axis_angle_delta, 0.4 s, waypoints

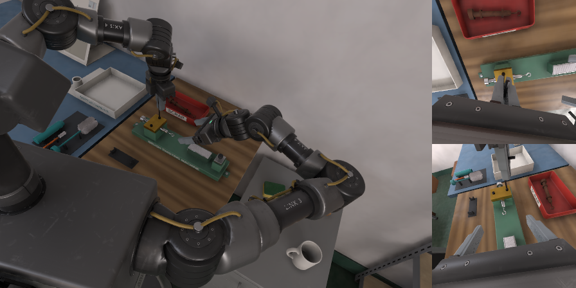R 506 -149 127, 21 74 -64, 96 -28 0, 93. L 575 -20 139, 1 -1 -100, -63 -78 0, 5. Base. Camera -79 -260 790, 64 2 -76, 21 -96 16

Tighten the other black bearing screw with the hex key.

right position: 0.0 0.0 0.1; rotation: -0.98 0.18 0.07 0.6
left position: -0.5 -0.3 -0.1; rotation: 0.00 0.00 -1.00 48.8; gripper: 0.0
base: 0.0 0.0 0.0
